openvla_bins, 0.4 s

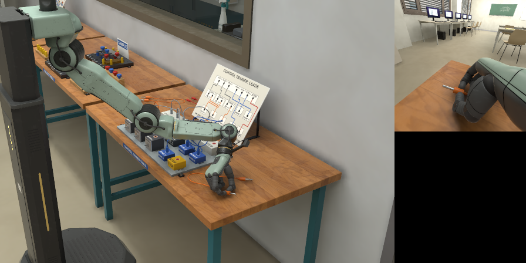R 115 251 1928, 28 96 -3, -75 20 -63, 1, tips 23 41 128, 25 68 131, 8 53 77, -13 50 69. Base. Camera 1078, 1 -90 -44

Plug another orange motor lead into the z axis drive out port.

128 115 122 128 128 128 0 127 125 130 127 132 130 128 129 127 128 129 127 128 128 128
